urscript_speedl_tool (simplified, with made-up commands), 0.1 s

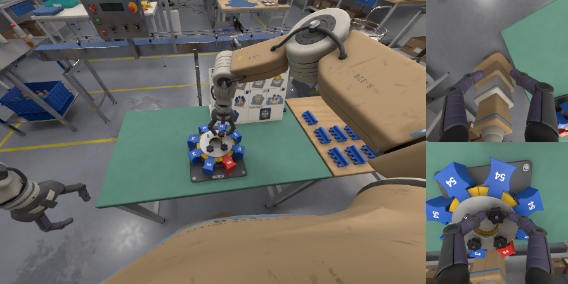R 40 508 411, 0 100 0, 100 0 -2, 40, tips 0 -28 146, 0 28 147. L -410 469 84, 0 100 0, 29 0 96, 47, tips 0 32 146, 0 -32 146. Base. Head -17 54. Camera 621, 0 82 58, 100 0 0

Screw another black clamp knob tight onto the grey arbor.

right: speedl(in_tool([-0.003, -0.005, -0.005, -0.03, 0.03, -1.98]), a=5)
right: rq_move(174)
right: set_thumb([0.000, 0.000, 0.000])
right: set_index([0.000, 0.000, 0.000])
left: speedl(in_tool([0.000, 0.000, 0.000, 0.00, 0.00, 0.00]), a=5)
left: rq_move(159)
left: set_thumb([0.000, 0.000, 0.000])
left: set_index([0.000, 0.000, 0.000])
set_base([0.000, 0.000, 0.00])
set_head([0.00, 0.00])
